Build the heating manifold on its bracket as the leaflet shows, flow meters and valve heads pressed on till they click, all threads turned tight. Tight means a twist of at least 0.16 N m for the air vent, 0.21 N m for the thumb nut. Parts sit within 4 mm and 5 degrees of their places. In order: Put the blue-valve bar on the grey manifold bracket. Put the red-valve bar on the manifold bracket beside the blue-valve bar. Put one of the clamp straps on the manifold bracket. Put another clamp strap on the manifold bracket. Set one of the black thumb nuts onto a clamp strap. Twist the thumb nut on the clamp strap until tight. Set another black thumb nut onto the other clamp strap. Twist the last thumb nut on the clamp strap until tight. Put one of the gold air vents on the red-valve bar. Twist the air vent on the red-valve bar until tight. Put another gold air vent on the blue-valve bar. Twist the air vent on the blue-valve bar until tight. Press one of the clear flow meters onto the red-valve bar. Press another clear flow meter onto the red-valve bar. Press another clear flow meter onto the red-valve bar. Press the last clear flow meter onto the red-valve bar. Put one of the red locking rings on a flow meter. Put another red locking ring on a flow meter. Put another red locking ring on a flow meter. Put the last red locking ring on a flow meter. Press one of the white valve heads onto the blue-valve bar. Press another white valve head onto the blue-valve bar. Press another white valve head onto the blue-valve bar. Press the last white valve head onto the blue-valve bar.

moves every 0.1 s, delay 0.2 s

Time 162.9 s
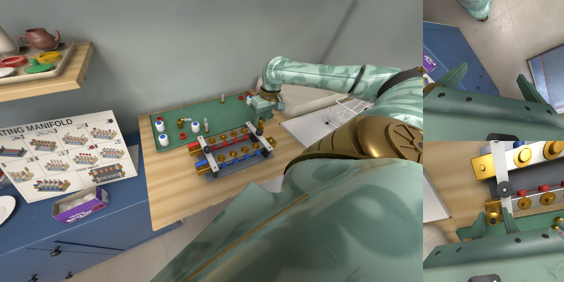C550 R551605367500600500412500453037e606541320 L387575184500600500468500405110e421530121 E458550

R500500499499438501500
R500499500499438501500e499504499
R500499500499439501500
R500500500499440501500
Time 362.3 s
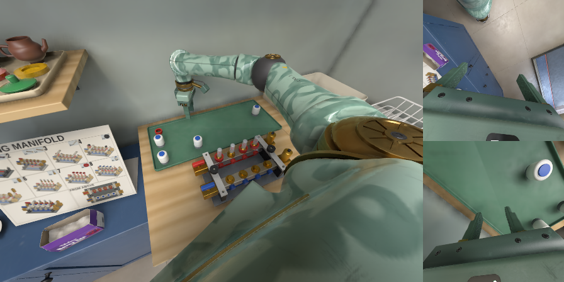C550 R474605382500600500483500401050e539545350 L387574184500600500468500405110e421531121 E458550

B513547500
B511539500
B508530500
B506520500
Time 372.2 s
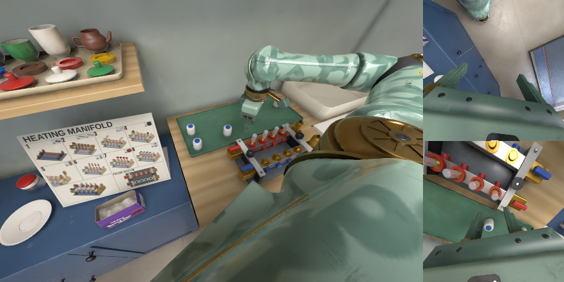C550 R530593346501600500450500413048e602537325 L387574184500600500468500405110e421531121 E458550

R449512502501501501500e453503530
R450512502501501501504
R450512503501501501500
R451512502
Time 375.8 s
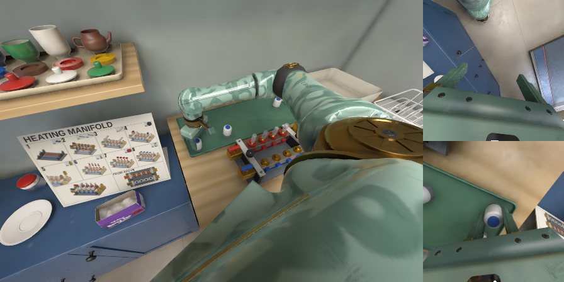C550 R484619347500600500447500415036e555550348 L387574184500600500468500405110e420531121 E458550

R510459501500502500500
R519455502500503500500
R530459503500504500500
R541466505500506499500
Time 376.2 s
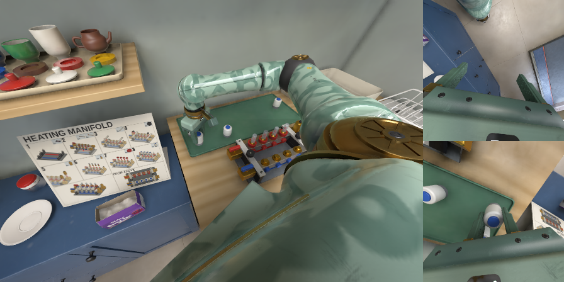C550 R486607348500600500446500416036e558545349 L387574184500600500468500405110e421531121 E458550

R548476505499507499500
R551482505499508499500
R553485503499508500500
R554486501500508500500
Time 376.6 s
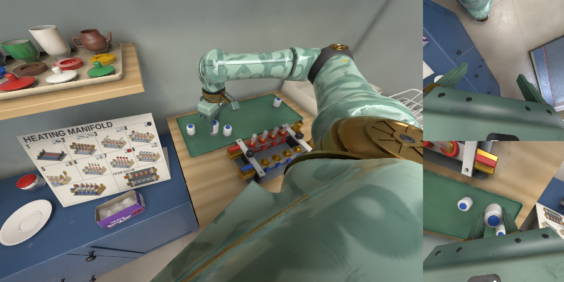C550 R503594349500600500439500421036e573538344 L387574184500600500468500405110e420531121 E458550

R554487499500508499500
R554487496500508499500
R553487493499508499500
R554487490499508499500
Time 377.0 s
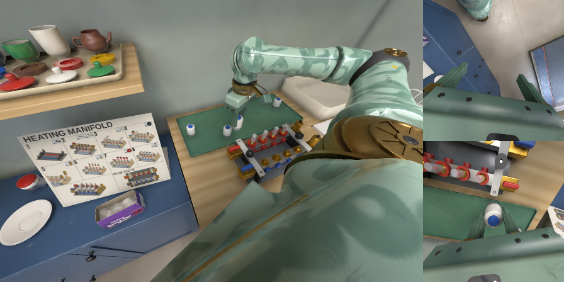C550 R525588350500600500430500428036e593537333 L387574184500600500468500405110e420531121 E458550

R553487487499507500500e536505453
R552488484500507500500
R551488482500507499500
R551489481499507499500e523503447
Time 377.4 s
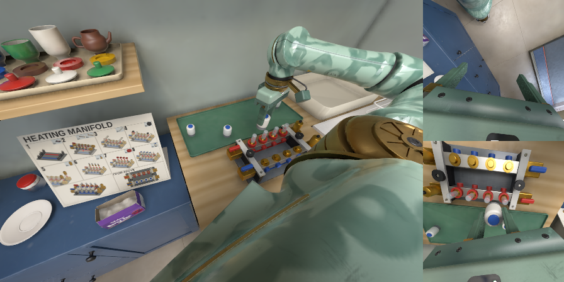C550 R547583345499600500423499436036e610538314 L387574184500600500468500405110e420531121 E458550

R550492481499507499500e519505446
R548499481499506500500e514507446
R541510483500505500500e508512452
R533521486500505499500e504519461
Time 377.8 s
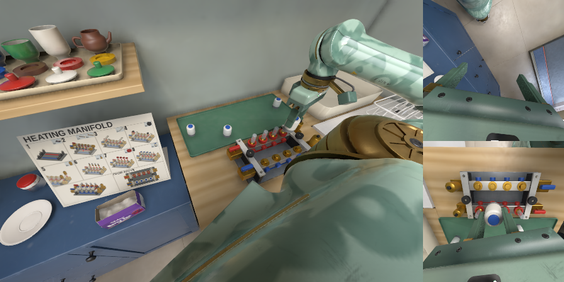C550 R568580337500600500417500444036e619540292 L387574184500600500468500405110e420531121 E458550

R522529491e501524473
R513533495500502500500e498526482 Le500498500
R506531497500501500500e496523489
R502525499e496520494
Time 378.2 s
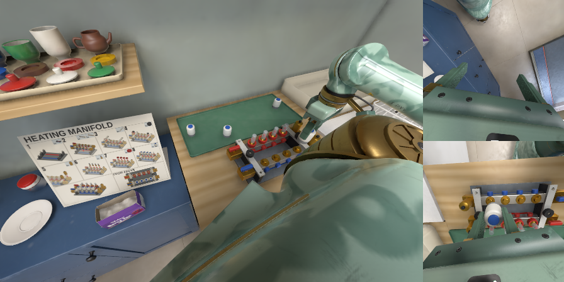C550 R580590332500600500414500448036e621548276 L387575184500600500468500405110e420531121 E458550

R500514500
hold
hold
hold
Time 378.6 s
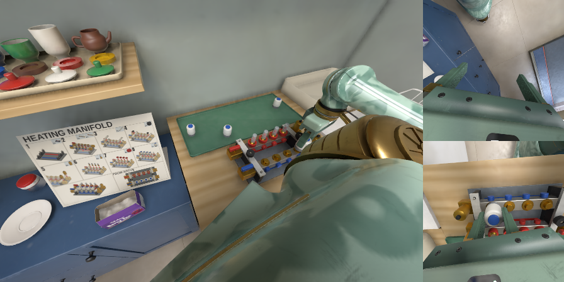C550 R581598332500600500414500449036e620555272 L387574184500600500468500405110e421531121 E458550

hold
R503502504
R505505507
R503506505
R501507502
R500509500
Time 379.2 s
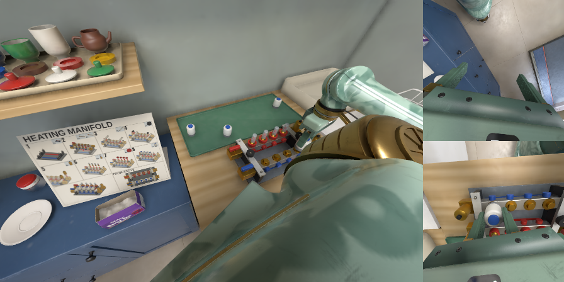C550 R582599333500600500414500449036e620556273 L387574184500600500468500405110e421531121 E458550

R500510500
R500509500e497510498
hold
hold
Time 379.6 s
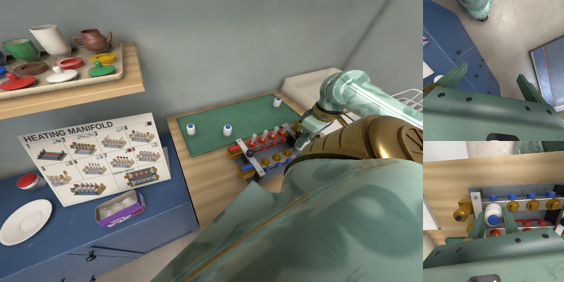C550 R583601334501600501414501449036e620558273 L387574184500600500468500405110e421531122 E458550

R500508501
R500509500
R500512500
R500515499
R500515499
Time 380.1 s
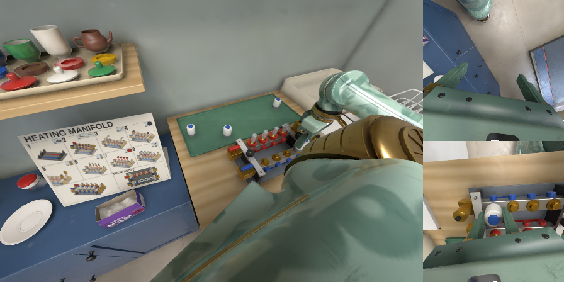C550 R582601334501600501414501449036e619559273 L387575184500600500468500405110e421531122 E458550

hold
hold
R500505499
R501499499
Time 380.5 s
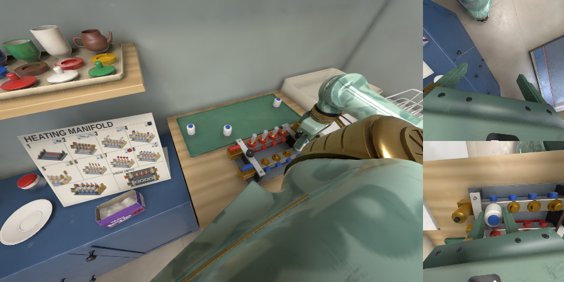C550 R583603334501600501414501449036e619560273 L387575184500600500468500405110e421531122 E458550

R500498499
R500498499
hold
hold
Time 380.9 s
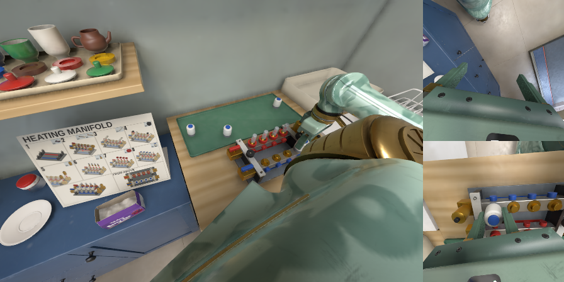C550 R582602333500600500414500449036e619559272 L387574184500600500468500405110e420531121 E458550

R500498499500500500510
R500498499500500500508
hold
hold
R500498500
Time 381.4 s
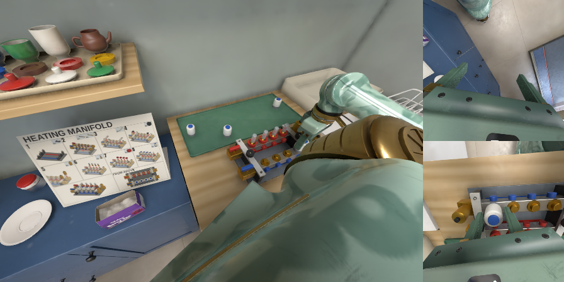C550 R582602334500600501414500449044e619559272 L387574184500600500468500405110e420531121 E458550

R500487500e502491503
R499475501e504484506
R493465503e505474514
R483464506e504470524
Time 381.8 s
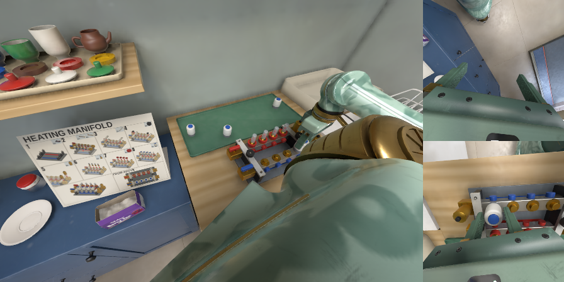C550 R582600333500600501414500449044e620557272 L387574184500600500468500405110e420531121 E458550

R468478511e499476536
R457496515500499500503e494486547
R451506517e489490553
R449506518500499500500e484492557
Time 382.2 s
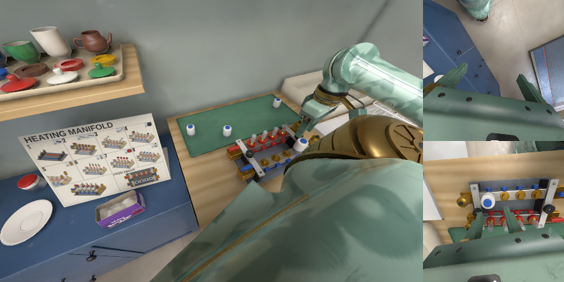C550 R575588336500600501414500449044e621547282 L387575184500600500468500405110e420531122 E458550

R450507517500499500500e479492556
R451507517e476491553
R450507517500499500500e471490549
R450507518501498501500e466491548
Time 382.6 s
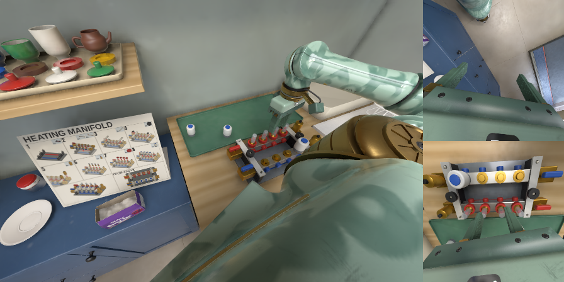C550 R554590343501600500415501447047e615542305 L387574184500600500468500405110e420531121 E458550

R450507518501498501503
R450507517
R450507517
R451507518501499500500
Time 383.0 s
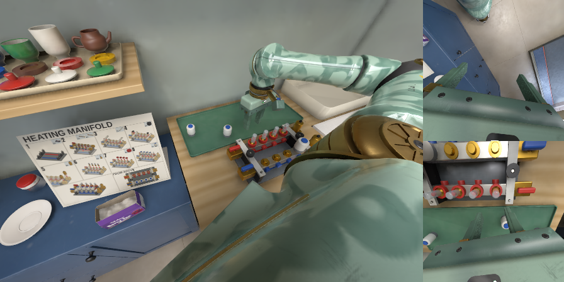C550 R534592351501600500416500446050e601538325 L387574184500600500468500405110e421531121 E458550

R451507518501498500500e453492530
R450507518
R450506519501499501503
R450507519501499501500
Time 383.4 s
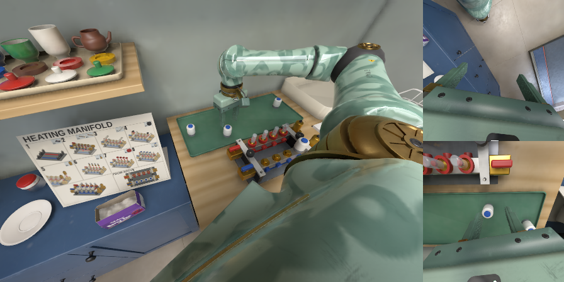C550 R513596358501600499417500444050e582536340 L387574184500600500468500405110e421531121 E458550

R450507518501499501500
R451508518501499501500
R454511517501499501500
R461515515
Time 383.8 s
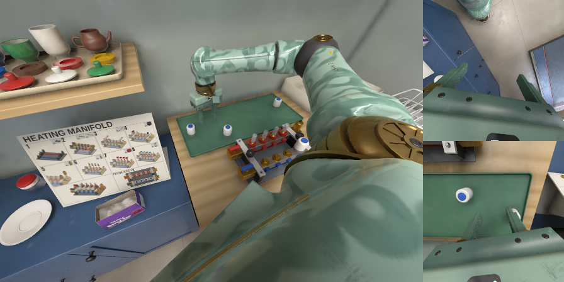C550 R492598365501600499418500443053e561535348 L387574184500600500468500405110e421531121 E458550

R477519509501499500500
R492521504
R501514502
hold
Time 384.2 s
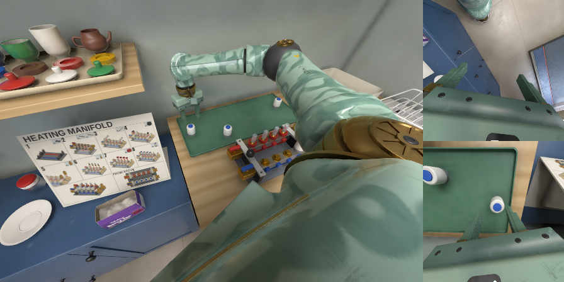C550 R476604370501600499418500442053e545538350 L387574184500600500468500405110e421531121 E458550

hold
hold
R499489499
R498483498
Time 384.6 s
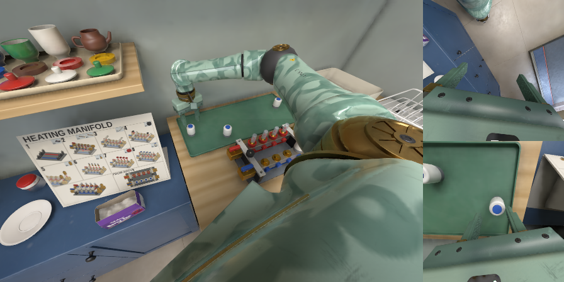C550 R476608371500600500419500442053e544540350 L387574184500600500468500405110e421531121 E458550

R497494497
R496512495
R498524497
R500527499
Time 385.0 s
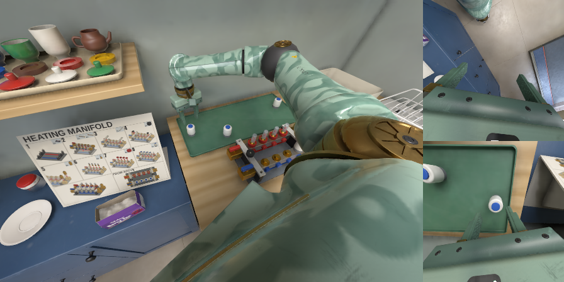C550 R475604370500600500419500442053e544538350 L387574184500600500468500405110e420531121 E458550

R501526499500500501500
R500522499
R500513500
hold
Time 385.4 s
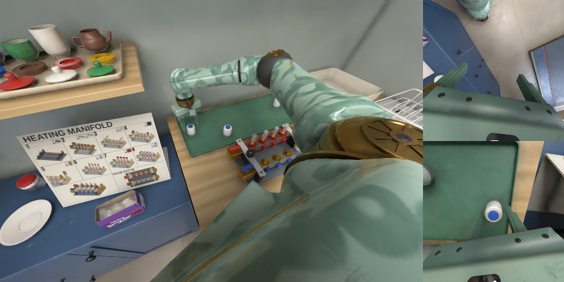C550 R475615369500600500419500442053e543544350 L387574184500600500468500405110e421531121 E458550

hold
R501500499500500500494
R500500500
R500500500500500500494
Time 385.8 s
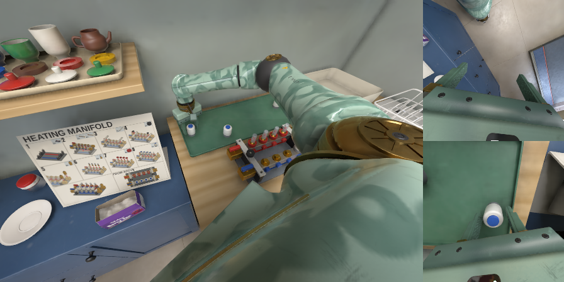C550 R475618369500600500419500442053e542545350 L387574184500600500468500405110e421531121 E458550

hold
R501499500500500500494
hold
R500499500500500500494
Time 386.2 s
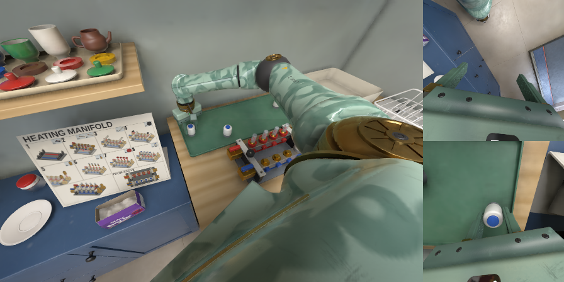C550 R475619369500600500419500442041e542546350 L387574184500600500468500405110e421531121 E458550

hold
R500500499500500500494
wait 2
R500499500
hold
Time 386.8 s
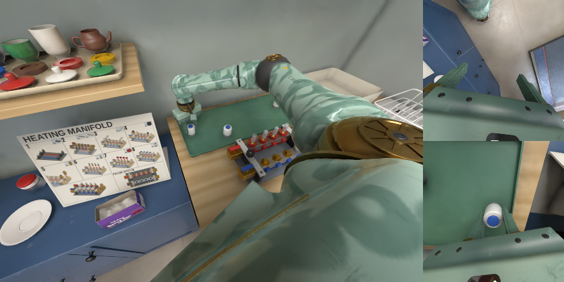C550 R475618369500600500419500442036e542546350 L387574184500600500468500405110e421531121 E458550

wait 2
R500490500
R500480500
R500471500
R501468500
R500471500
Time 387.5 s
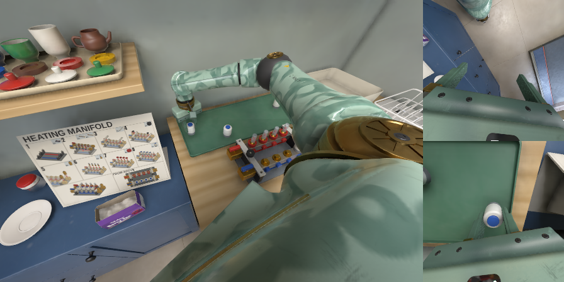C550 R474615369500600500419500442036e543544350 L387574184500600500468500405110e421531121 E458550

R500478500
R500488500
hold
hold
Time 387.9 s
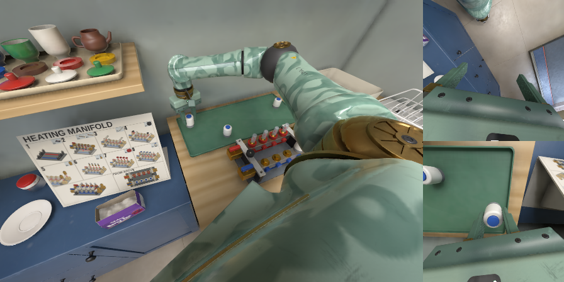C550 R474603369500600500419500442036e544538350 L387574184500600500468500405110e421531121 E458550

hold
B499499500
B498495500
B496490500
B493485500
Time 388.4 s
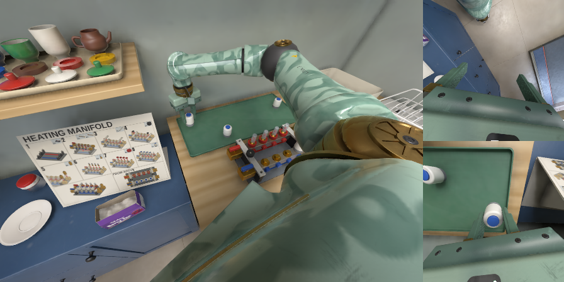C550 R475602369500600500419500442036e544538350 L387574184500600500468500405110e421531121 E458550

B490480500
B488474499
B486469499
B484465500
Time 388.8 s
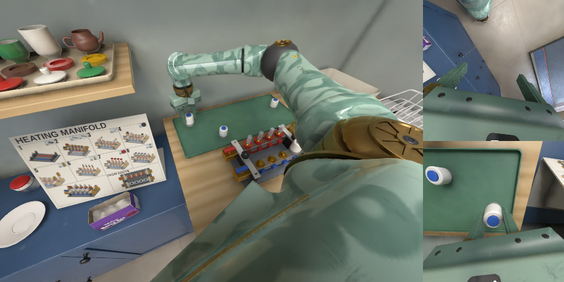C550 R475602369500600500419500442036e544538350 L387574184500600500468500405110e421531121 E458550

B482462500
B480459500
B479456499
B478453499
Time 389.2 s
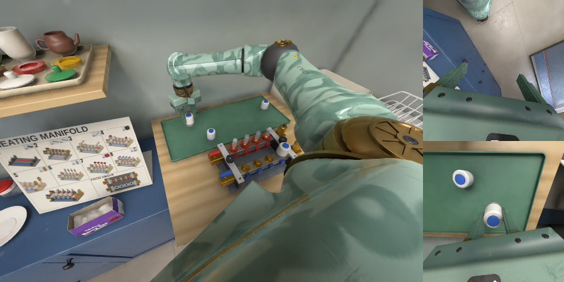C550 R475602369500600500419500442036e544538350 L387574184500600500468500405110e421531121 E458550

B478452499
B477451500
B477451500
B477451499
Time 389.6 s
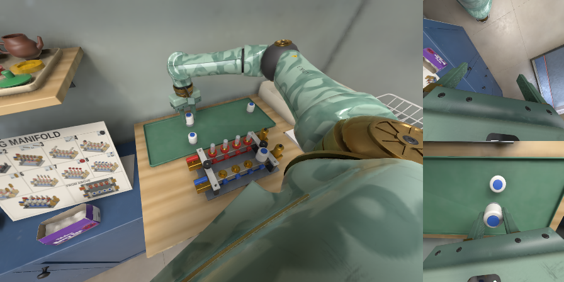C550 R475602369500600500419500442036e544538350 L387574184500600500468500405110e421531121 E458550

B478452499
B478454499
B479456500
B480458500
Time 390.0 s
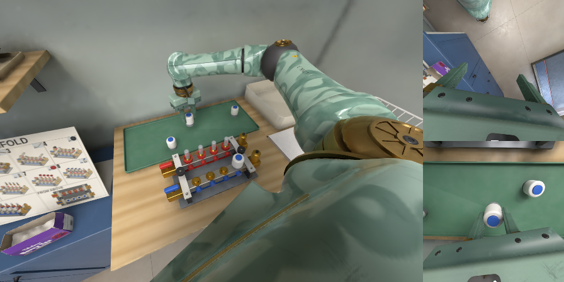C550 R474602369500600500419500442036e544538350 L387574184500600500468500405110e420531121 E458550

B482461500
B484465499
B486469499
B488474500
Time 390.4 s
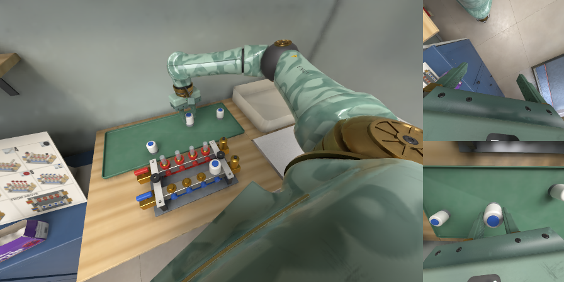C550 R474602369500600500419500442036e544538350 L387574184500600500468500405110e420531121 E458550

B490479500
B492485500
B495489500
hold
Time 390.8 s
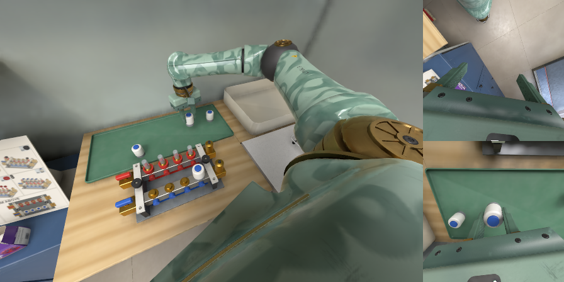C550 R474602369500600500419500442036e544538350 L387574184500600500468499405110e420531121 E458550

hold
hold
hold
hold
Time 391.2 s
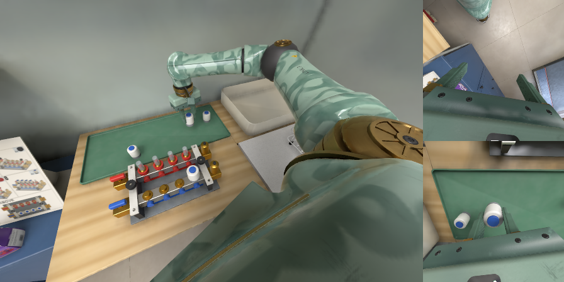C550 R474602369500600500419500442036e544538350 L387574184500600500468499405110e420531121 E458550

hold
hold
hold
hold
